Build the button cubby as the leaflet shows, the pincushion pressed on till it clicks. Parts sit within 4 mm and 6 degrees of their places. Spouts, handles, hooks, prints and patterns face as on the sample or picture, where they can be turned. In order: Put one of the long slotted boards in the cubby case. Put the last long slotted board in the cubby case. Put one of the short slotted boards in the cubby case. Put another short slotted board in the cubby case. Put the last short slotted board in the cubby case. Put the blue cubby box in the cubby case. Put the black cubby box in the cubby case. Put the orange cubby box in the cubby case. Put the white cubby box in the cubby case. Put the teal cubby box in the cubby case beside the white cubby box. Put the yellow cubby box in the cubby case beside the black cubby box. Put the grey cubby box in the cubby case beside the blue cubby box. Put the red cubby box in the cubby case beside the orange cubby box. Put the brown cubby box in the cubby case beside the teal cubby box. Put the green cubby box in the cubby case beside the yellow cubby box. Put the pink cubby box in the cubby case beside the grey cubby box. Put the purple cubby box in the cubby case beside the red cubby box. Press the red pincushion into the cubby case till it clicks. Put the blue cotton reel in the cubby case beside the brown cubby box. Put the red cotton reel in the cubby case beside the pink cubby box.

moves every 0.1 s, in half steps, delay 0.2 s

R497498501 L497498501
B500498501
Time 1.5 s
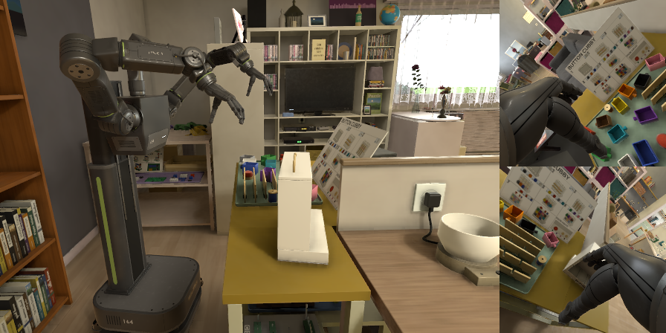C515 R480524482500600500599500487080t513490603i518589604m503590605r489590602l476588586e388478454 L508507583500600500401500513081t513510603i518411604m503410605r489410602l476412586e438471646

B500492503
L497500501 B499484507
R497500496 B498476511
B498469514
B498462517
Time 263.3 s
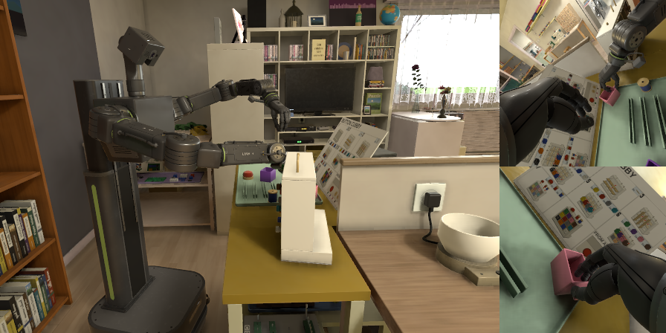C515 R546588498521597508591478536013t512525604i520551606m505552605r492534555l482533550e450541450 L529540545508599489440514579007t513471605i520452605m506451605r492466555l483467550e467503628

Rt500506500i500493500m500494500
Rt501505499i500498499m500498499
Rt501510497i499497498m500497497r500500499l500500499
Rt502514494i499496497m500494496r500500497l501500498
hold
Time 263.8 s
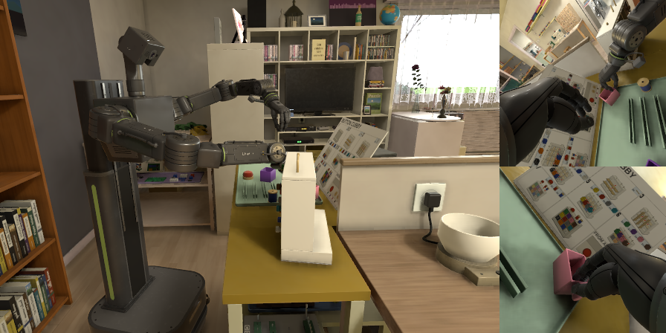C515 R546588498521597508591478536004t512529605i520543605m505548606r492534555l482533550e450541450 L528540545508599489440514579007t513471605i520452605m506451605r492466555l483467550e467503628

Rt501510497m499492497l501500498
R496494498498502499500t501510497i499496499r500500498l500500498
R495484497498506499500m499492496r499500498
R482470491500512500500t502511496i499497499r499500498l500500498
R462456482500516500500i499496498r500500498
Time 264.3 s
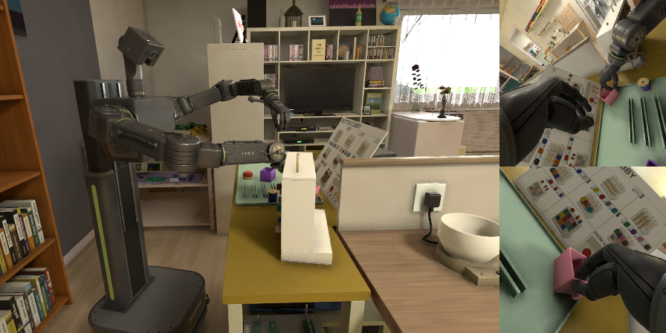C515 R546588498521597508591478536001t512532604i519541604m505548605r492534552l483533547e450541450 L529540545508599489440514579007t513471605i520452605m506451605r492466555l483467550e467503628

R436448470500518500500e467474435
R412446457500518500500i498493497m500496499r500501498l500501498
R396446449500516500500
R387448444502514501500
R389448440500514500500
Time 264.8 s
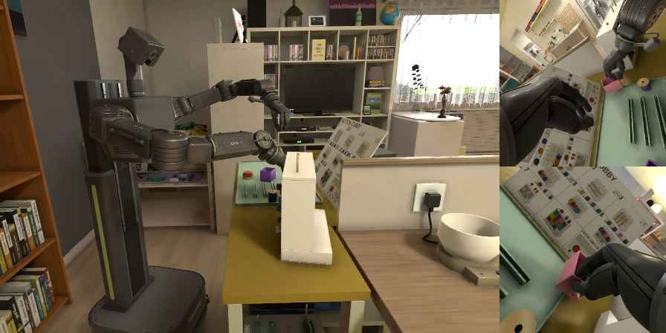C515 R534578492522597505594477524000t514532604i520543604m505545604r492535549l482533544e445537439 L529540545508599489440514579007t513471605i520452605m506451605r492466555l483467550e467504628

R393448433500514500500t500510496r500501499l500501499
R399450425499514502500e414470429
R405448419501516503500
R413448412501518503500
R426448406501520503500
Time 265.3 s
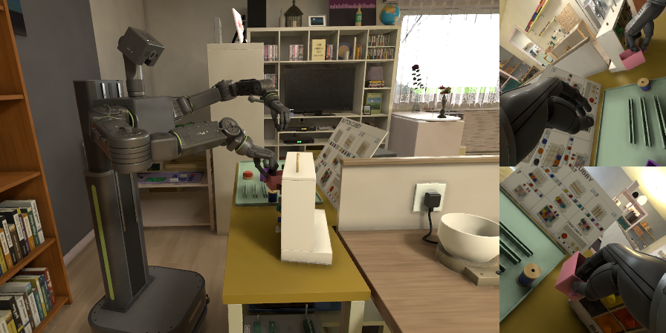C515 R511567478524597503596476513000t513532604i519542604m506545604r492536547l482535543e427533421 L528540545508599489440514579007t513471605i520452605m506451605r492466555l483467550e467504628

R440450397499520502500
R458452389499520502500
R477454383499522502500
R499458379499522502500
R515466388500520500500t499510497m499497499e474484493
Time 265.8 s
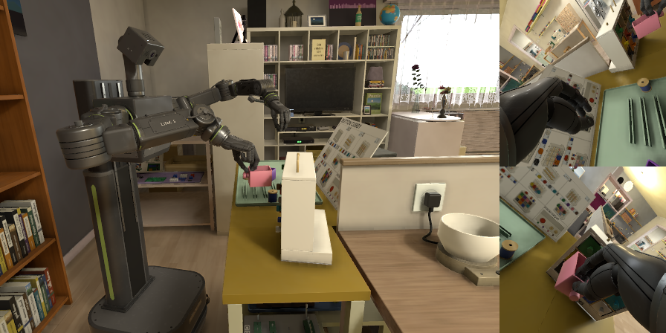C515 R497556456523597499597477499000t513532604i519542604m506545604r492536547l482535543e407527410 L528540545508599489440514579007t513471605i520452605m506451605r492466555l483467550e467504628

R527472403500516500500
R529480429500512500500
R524488459498508499500
R517494482498504499500
hold
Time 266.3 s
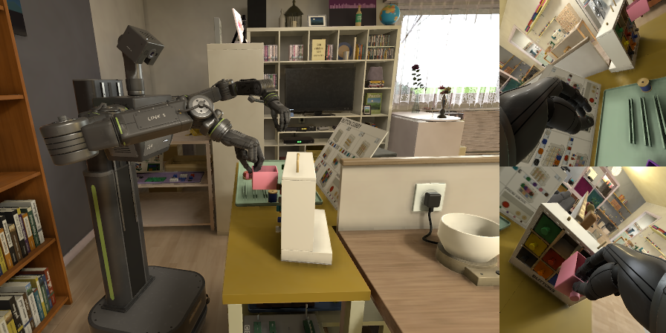C515 R501550434522598497597478486000t512532604i519542604m505545605r492536547l482535543e400524408 L528540544508599489440514579007t513471605i520452605m506451605r492466555l483467550e467503628

R502498501
R499498502
Ri498492496
hold
hold
hold
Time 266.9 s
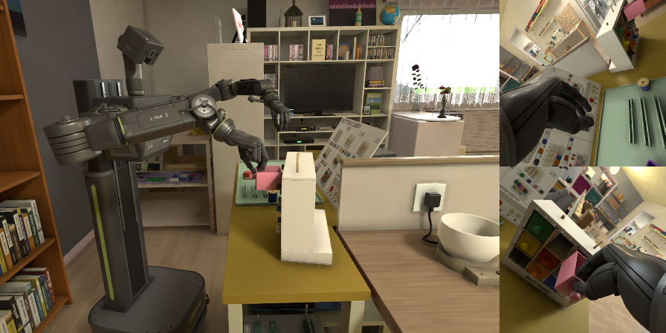C515 R503549432522597496596477485000t512532604i519542604m505545605r492536547l482535543e402524409 L528540544508599489440514579007t513471605i520452605m506451605r492466555l483467550e467503628

R500498504
hold
hold
hold
hold
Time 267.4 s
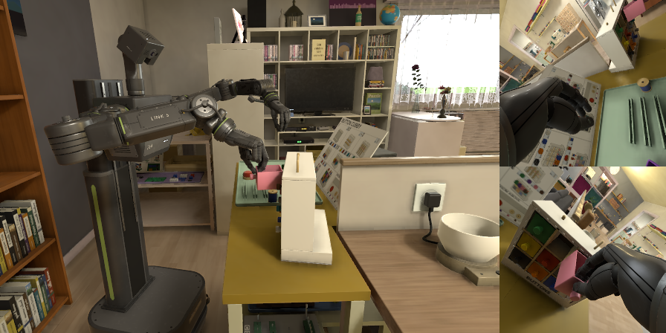C515 R503549433522597496596477485000t512532604i518542604m505545605r492536547l482535543e402524409 L528540544508599489440514579007t513471605i520452605m506451605r492466555l483467550e467503628

R499500502498504499500
R500500504496510500500
R501502507493516501500
R502502508491522500500
R502504508489524499500
R504504509489524499500
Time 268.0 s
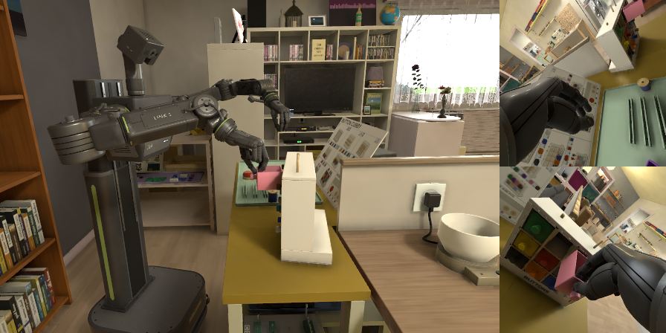C515 R504550433522597491595477478000t512532604i518542604m505545605r492536547l482535543e404524409 L528540544508599489440514579007t513471605i520452605m506451605r492466555l483467550e467503628

R508504506491520500500
R513502505493514501500
R513500500496508500500
R512498499
hold
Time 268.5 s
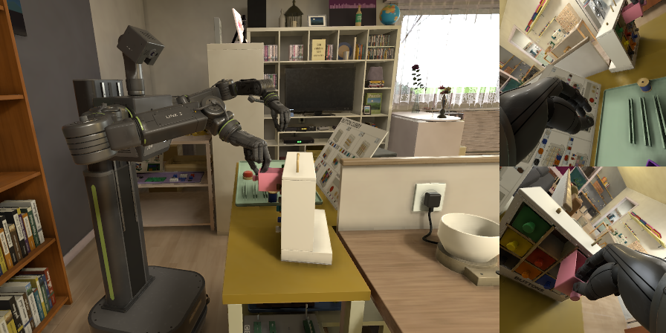C515 R506551434520596483591475467000t512532604i518542604m505545605r492536547l482535543e410525411 L528540544508599489440514579007t513471605i520452605m506451605r492466555l483467550e467503628

hold
hold
R506498501
R516498500498502499500
R531498496496502486500e519502508
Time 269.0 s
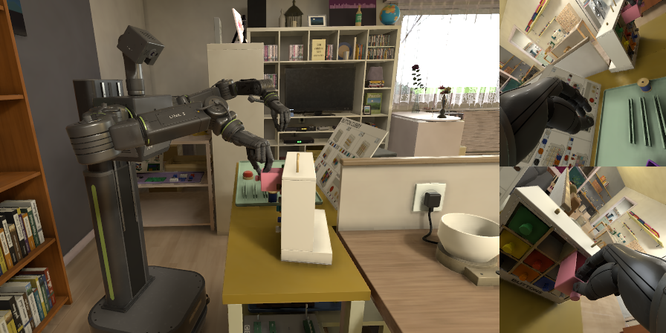C515 R508551434520596482591475466000t512532604i518542604m505545605r492536547l482535543e412525412 L528540544508599489440514579007t513471605i520452605m506451605r492466555l483467550e467503628

R540500494494502474500e512506504
R534498496494502465500
R524498497495496463500t500508498i499494498m500497499
R510496499502472467500t500503499i500498499m500499499
R501496498505448469500t500499500i500501500m500500499
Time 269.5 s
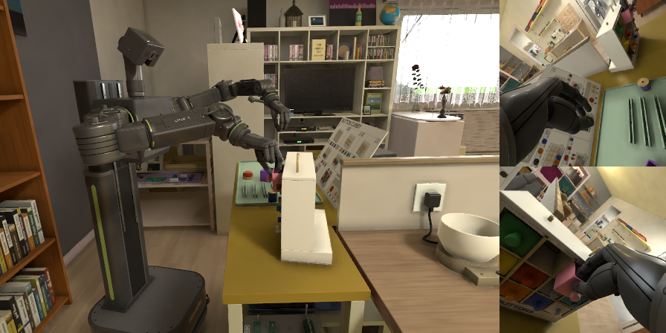C515 R515551432533592478585461466000t512532604i518542604m505546605r492536547l482535543e414526413 L529540545508599489440514579007t513471605i520452605m506451605r492466555l483467550e467504628

R495492497503454470500t500499500m500502500
R494488499499474472500i500501499
R495486502498490478500
R495484504499496486500m500502500
R489486499499500493500t501501499i499499500
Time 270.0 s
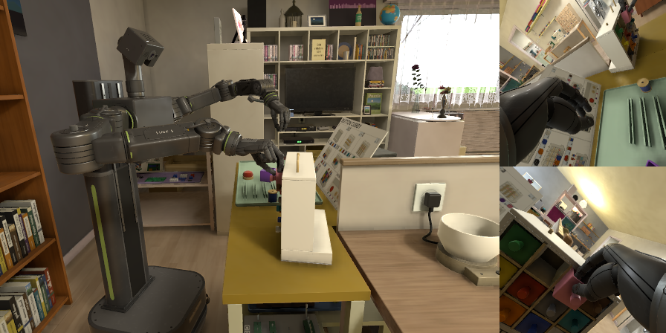C515 R516549432557582490580442486004t511529605i519544604m505546605r492536547l482535543e403529409 L528540544508599489440514579007t513471605i520452605m506451605r492466555l483467550e467504628

R478490495t501502499i499498500
R464498494
R454506496500500504500i501502500m500501500r500499502l500499502
R454520500501500510500i501504501r500499503l500498504
R461534502502500517500t500500501r500499503l500499503
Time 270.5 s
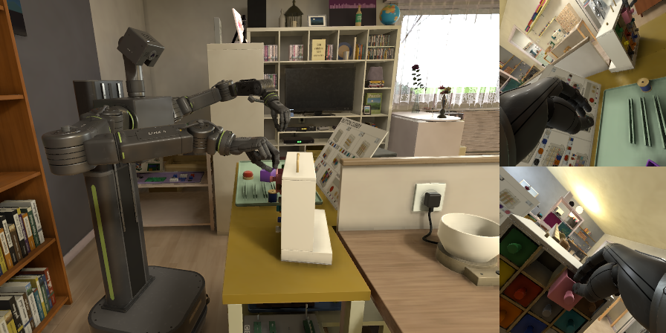C515 R512548432561579490578439487003t512530604i518544604m505548605r492536547l482535543e399530408 L528540544508599489440514579007t513471605i520452605m506451605r492466555l483467550e467504628

R483538502504500518500i501503501r500499506
R504534500502500517500l501500501
R526520498502500513500
R534510496r500500502l500500501e541494508
R531502496l500500501e535492507
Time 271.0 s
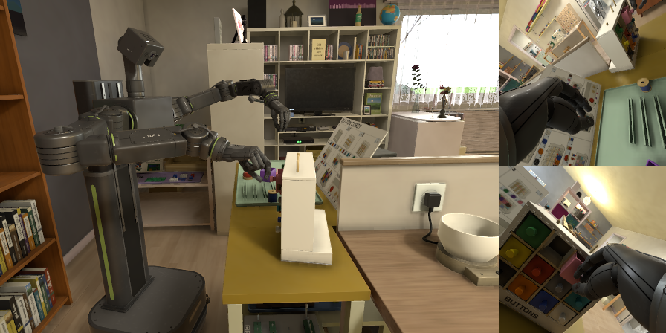C515 R508555431551586492585449486006t512530605i520548605m505548605r492534555l482533547e397530408 L528540544508599489440514579007t513471605i520452605m506451605r492466555l483467550e467504628

R520498497499500502500l500500501e524496506
R509496500l500500501
Rl500500501
Rl500500501
Rl501500502
